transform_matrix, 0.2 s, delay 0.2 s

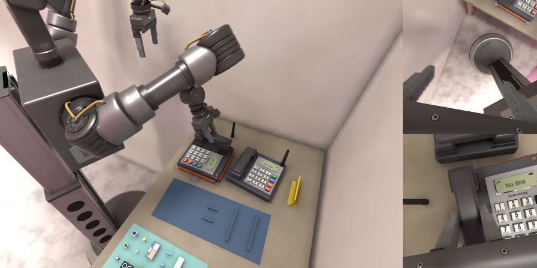R 468 -229 93, 23 -34 -91, -88 -48 -4, 31. L 375 71 394, 0 0 -100, -76 -65 0, 110. Base. Camera 74 -733 754, 39 58 -71, 82 -57 -1
right matrix: 0.423 -0.876 0.231 0.468 -0.808 -0.480 -0.341 -0.229 0.410 -0.042 -0.911 0.093; gripper: 0.031
left matrix: 0.654 -0.756 -0.003 0.375 -0.756 -0.654 0.001 0.071 -0.003 0.001 -1.000 0.394; gripper: 0.110
base: 0.000 0.000 0.000

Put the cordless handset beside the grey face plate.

right matrix: 0.424 -0.877 0.227 0.465 -0.810 -0.479 -0.340 -0.226 0.406 -0.040 -0.913 0.081; gripper: 0.026
left matrix: 0.654 -0.756 -0.003 0.376 -0.756 -0.654 0.002 0.070 -0.003 0.001 -1.000 0.394
